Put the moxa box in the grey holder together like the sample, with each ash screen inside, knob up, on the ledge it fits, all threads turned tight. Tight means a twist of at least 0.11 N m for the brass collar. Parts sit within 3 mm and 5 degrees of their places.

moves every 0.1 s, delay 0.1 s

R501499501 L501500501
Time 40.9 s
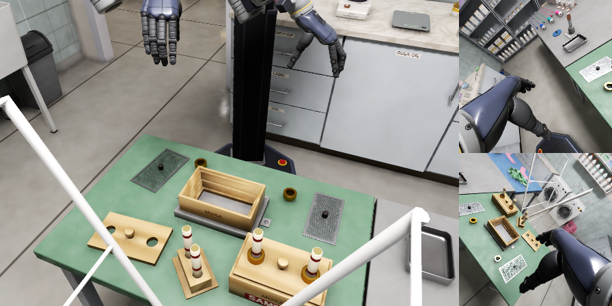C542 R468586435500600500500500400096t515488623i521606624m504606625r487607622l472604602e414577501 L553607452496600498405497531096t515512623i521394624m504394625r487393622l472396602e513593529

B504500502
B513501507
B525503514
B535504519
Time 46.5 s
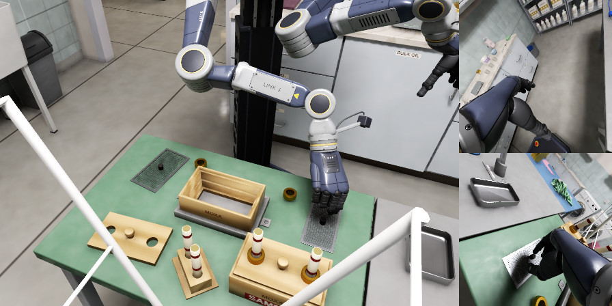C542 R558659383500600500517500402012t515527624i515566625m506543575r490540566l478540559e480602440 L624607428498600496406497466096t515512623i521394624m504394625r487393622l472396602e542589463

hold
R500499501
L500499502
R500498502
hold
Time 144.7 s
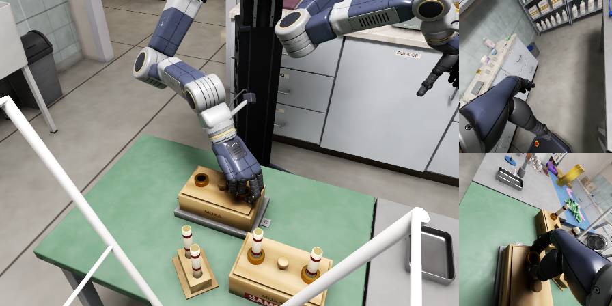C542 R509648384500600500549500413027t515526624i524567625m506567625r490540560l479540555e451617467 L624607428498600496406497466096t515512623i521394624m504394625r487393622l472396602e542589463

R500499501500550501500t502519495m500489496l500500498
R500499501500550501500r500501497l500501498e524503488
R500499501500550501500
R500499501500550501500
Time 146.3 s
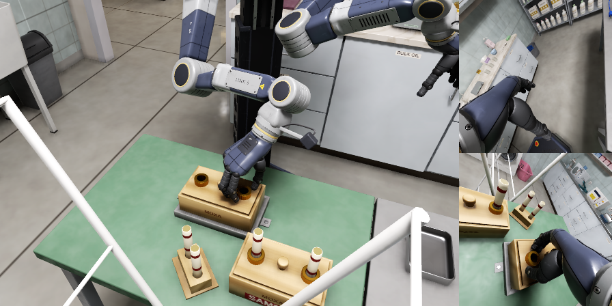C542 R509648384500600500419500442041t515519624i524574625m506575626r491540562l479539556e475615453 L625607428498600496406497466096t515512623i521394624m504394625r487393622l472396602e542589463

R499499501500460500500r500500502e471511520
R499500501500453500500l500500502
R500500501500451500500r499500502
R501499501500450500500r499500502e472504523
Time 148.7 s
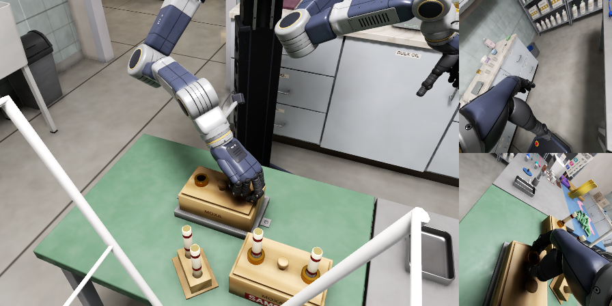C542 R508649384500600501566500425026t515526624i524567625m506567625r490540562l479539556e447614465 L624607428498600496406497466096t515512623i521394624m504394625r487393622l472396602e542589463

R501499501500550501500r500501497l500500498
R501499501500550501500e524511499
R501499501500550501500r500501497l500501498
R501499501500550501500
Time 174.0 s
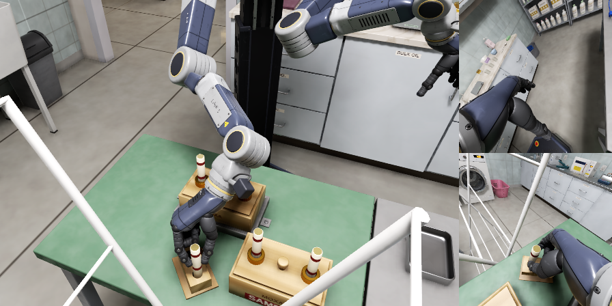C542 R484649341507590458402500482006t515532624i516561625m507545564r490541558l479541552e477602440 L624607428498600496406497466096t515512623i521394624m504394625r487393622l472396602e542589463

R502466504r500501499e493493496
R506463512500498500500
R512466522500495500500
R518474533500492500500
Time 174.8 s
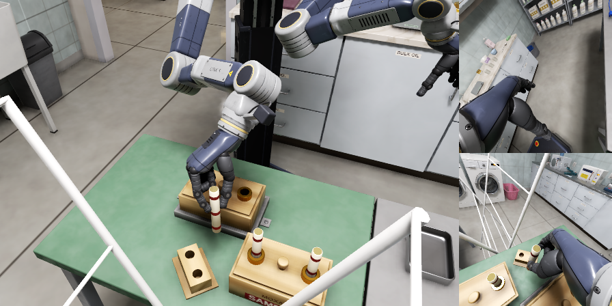C542 R496626361515590459406500466006t515532624i516561625m507545563r490542557l479541552e470612450 L624607428498600496406497466096t515512623i521394624m504394625r487393622l472396602e542589463

R525497545501489500500e497515518
R523499540500491500500e499514517
R518500533500493500500
R512503522501495500500
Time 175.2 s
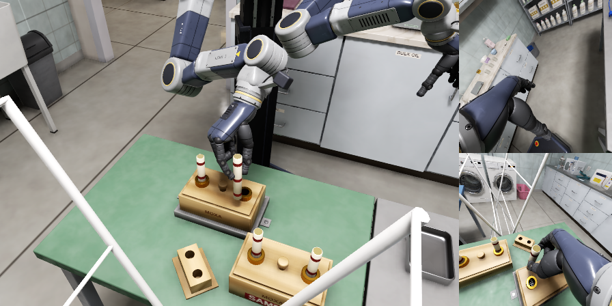C542 R505625378520590461411500454006t515532624i516561625m507545563r490542557l479541552e468617456 L624607428498600496406497466096t515512623i521394624m504394625r487393622l472396602e542589462

R507507512501497500500
R504507506
hold
R501501501
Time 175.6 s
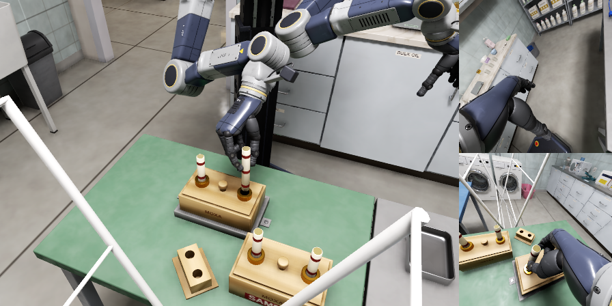C542 R509627384522590463413500450006t515532624i516561625m507545563r490542557l479541552e469620461 L624607428498600496406497466096t515512623i521394624m504394625r487393622l472396602e542589462

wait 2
R500499501
hold
R498500500
R497502500
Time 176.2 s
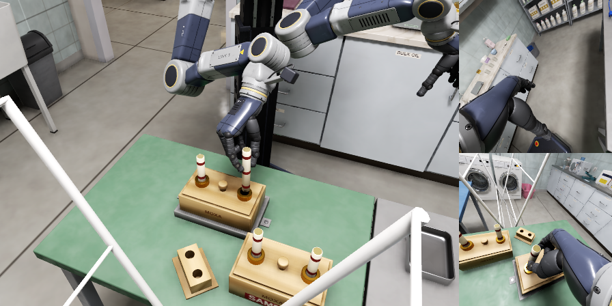C542 R509628384522590463413500450006t515532624i516561625m507545563r490542557l479541552e469620461 L624607428498600496406497466096t515512623i521394624m504394625r487393622l472396602e542589462

R498505501
R500506501
R500506501
R500505501
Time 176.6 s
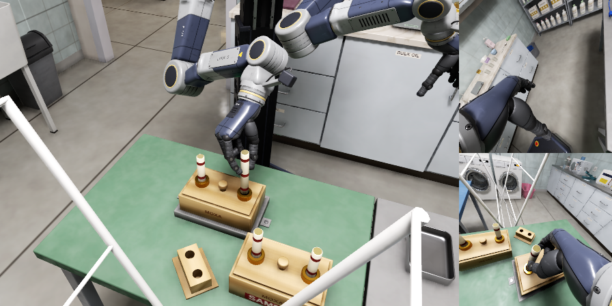C542 R508630383522590463413500450006t515532624i516561625m507545563r490542557l479541552e469621462 L624607428498600496406497466096t515512623i521394624m504394625r487393622l472396602e542589462

R500503501
hold
hold
hold
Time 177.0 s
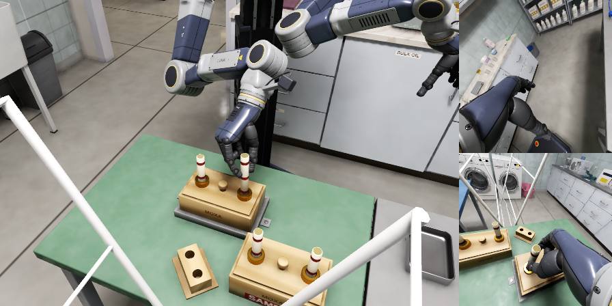C542 R508631383522590463413500450006t515532624i516561625m507545563r490542557l479541552e469621463 L624607428498600496406497466096t515512623i521394624m504394625r487393622l472396602e542589462

R501506502
R501513502499500501500
R501516501499500502500
R501517501
R501515501500500501500
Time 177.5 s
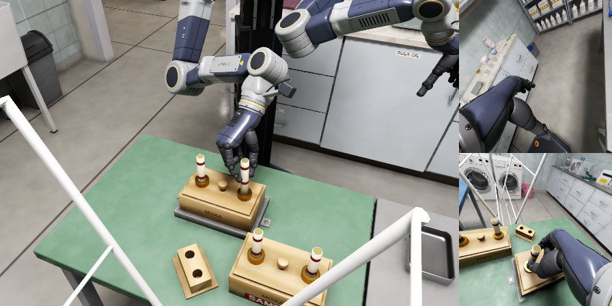C542 R508637383520590462413499450006t515532624i516561626m507545563r490542557l479541552e469623466 L624607428498600496406497466096t515512623i521394624m504394625r487393622l472396602e542589462

R500512502500500501500t501506499i501494498
R500507502t500502500i500498500
R500502501t500499500i500501500
Rt500498500i500502500
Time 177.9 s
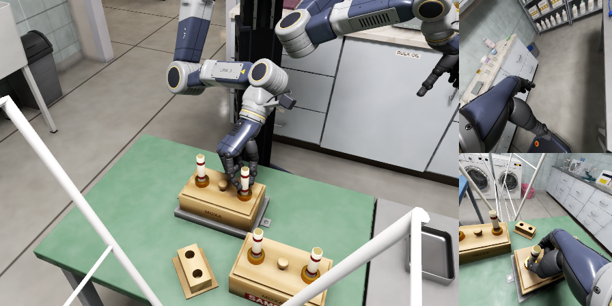C542 R508642384519591462413498450007t516532625i516561626m507545563r490542557l479541552e469624468 L624607428498600496406497466096t515512623i521394624m504394625r487393622l472396602e542589462

Rt500497500i500504500
Rt500496500i500505500
Rt500494500i500507500m500498503r500498503l500498502
Ri499505500m500500506r500498506l500498505
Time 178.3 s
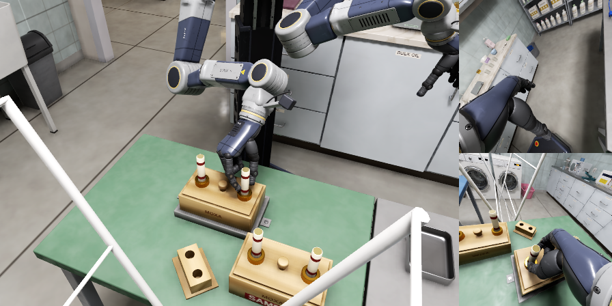C542 R508642384519591463413498450011t515529625i516565626m507545563r490542557l479541552e469624468 L624607428498600496406497466096t515512623i521394624m504394625r487393622l472396602e542589462

Rm500500506r500499506l500499505
Rt500498500m499500506r500500504
Ri500501500m499499505r500500502l501500502
Rr500500502
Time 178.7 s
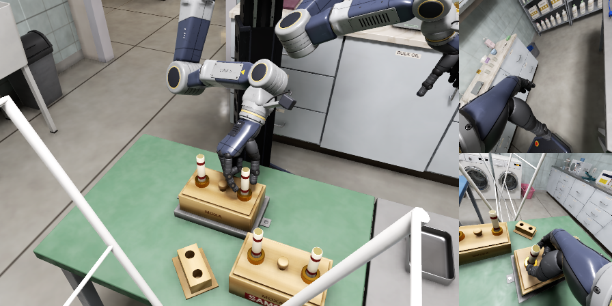C542 R508642384519591462413498450018t515524624i515570626m507545569r490540563l478539557e469624468 L624607428498600496406497466096t515512623i521394624m504394625r487393622l472396602e542589462

Rm500500502r500500502l500500502
Rm500500502r500500502l500500502
hold
hold
R500490501e497496494
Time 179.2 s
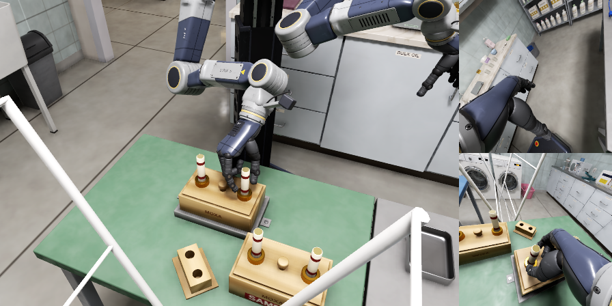C542 R508642384519591462413498450019t515523624i515571626m506543574r490540566l479539559e469624468 L624607428498600496406497466096t515512623i521394624m504394625r487393622l472396602e542589462

R499480503499499501500t500496500i500503500e496494491
R494473509499497503500t500491500i500508500
R488471517500495505500
R481469525499492508500
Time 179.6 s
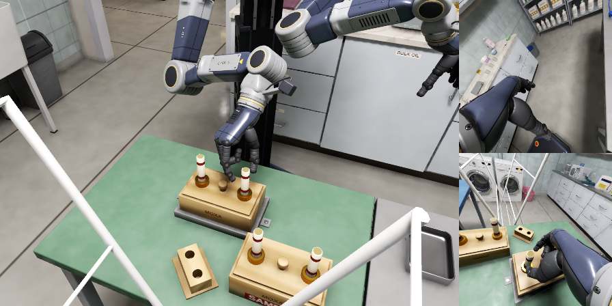C542 R505631387517591462416494446029t515517625i515577626m506543574r490540566l479539559e467623467 L625607428498600496406497466096t515512623i521394624m504394625r487393622l472396602e542589463

R476469531498489511500
R472473536499487512500e487509530
R471481537500487512500e491511540
R475491532500489511500e502513547
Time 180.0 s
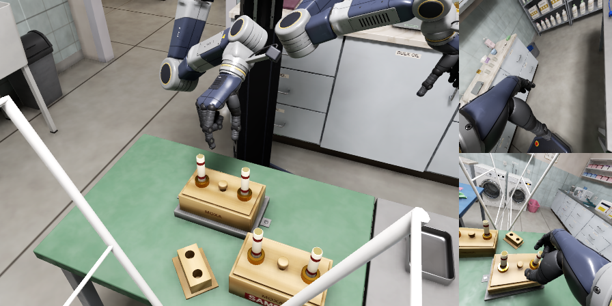C542 R493620401509593463429480432032t515515624i515579626m506543574r490540566l479539559e462627481 L624607428498600496406497466096t515512623i521394624m504394625r487393622l472396602e542589462

R480498526500491509500e517513551
R484500522500493507500
R488498517499494506500
R491498513499496505500e572499546
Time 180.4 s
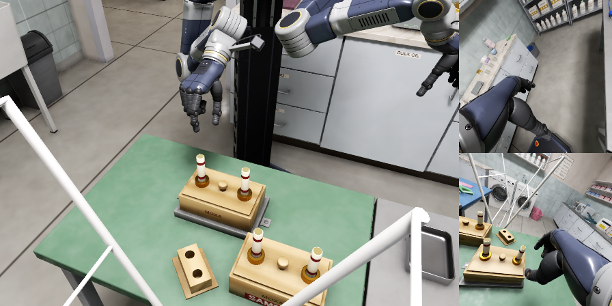C542 R485619411503593463440472425032t515515624i515579626m506543574r490540566l479539559e480632505 L624607428498600496406497466096t515512623i521394624m504394625r487393622l472396602e542589462

R495499509500498503500e545495525
R498501504500499502500e516497510
hold
hold
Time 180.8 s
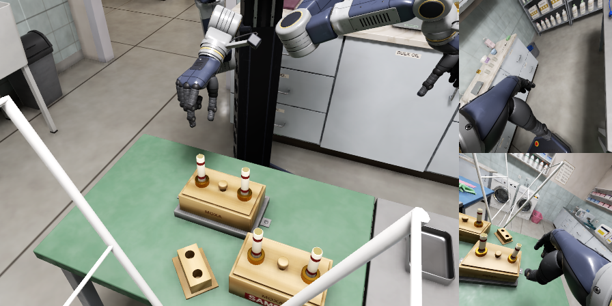C542 R484619413501593463443470424032t515515624i515579626m506543574r490540566l479539559e491631512 L625607428498600496406497466096t515512623i521394624m504394625r487393622l472396602e542589462

hold
hold
hold
hold
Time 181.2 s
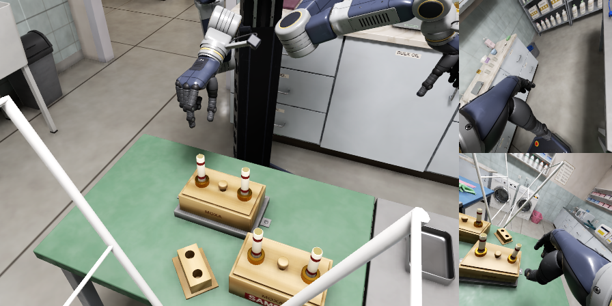C542 R484619413501593463443470424032t515515624i515579626m506543574r490540566l479539559e491631512 L625607428498600496406497466096t515512623i521394624m504394625r487393622l472396602e542589462

hold
hold
hold
hold
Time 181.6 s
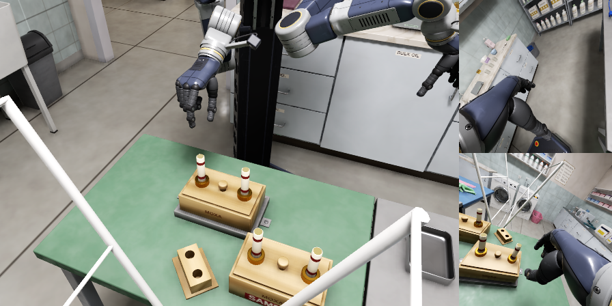C542 R484619413501593463443470424032t515515624i515579626m506543574r490540566l479539559e491631512 L624607428498600496406497466096t515512623i521394624m504394625r487393622l472396602e542589462

hold
hold
hold
hold
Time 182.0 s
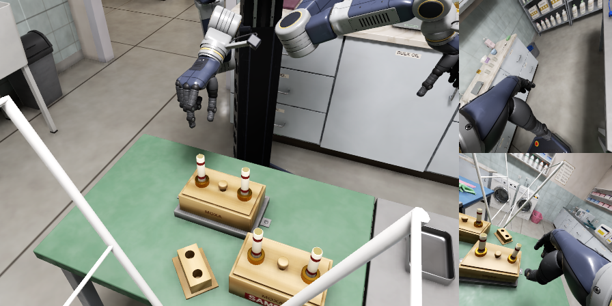C542 R484619413501593463443470424032t515515624i515579626m506543574r490540566l479539559e491631512 L625607428498600496406497466096t515512623i521394624m504394625r487393622l472396602e542589462

done
